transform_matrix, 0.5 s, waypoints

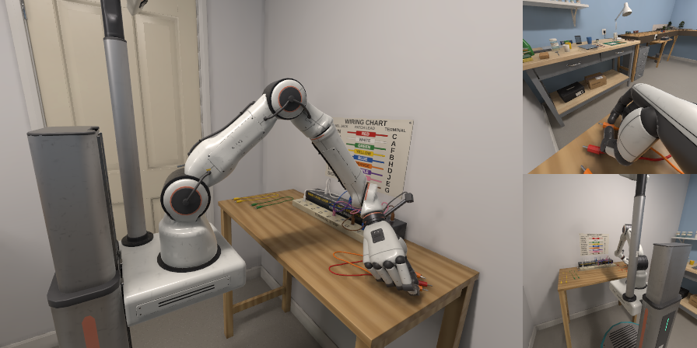R 570 -346 13, 30 -49 -82, -85 -53 0, 0, tips 25 52 154, 26 79 156, 9 64 89, -15 60 80, -31 59 72. Base. Camera -81 -642 472, 48 84 -24, 87 -50 1
matrix: 0.432 -0.850 0.302 0.570 -0.697 -0.527 -0.486 -0.346 0.572 -0.001 -0.820 0.013; gripper: 0.000; thumb: 0.025 0.052 0.154; index: 0.026 0.079 0.156; middle: 0.009 0.064 0.089; ring: -0.015 0.060 0.080; little: -0.031 0.059 0.072
base: 0.000 0.000 0.000

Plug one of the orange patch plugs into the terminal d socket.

matrix: 0.588 -0.681 0.437 0.626 -0.467 -0.727 -0.503 -0.352 0.660 0.092 -0.746 0.119; thumb: 0.025 0.055 0.153; index: 0.027 0.075 0.154; middle: 0.009 0.064 0.090; ring: -0.014 0.060 0.081; little: -0.030 0.059 0.073
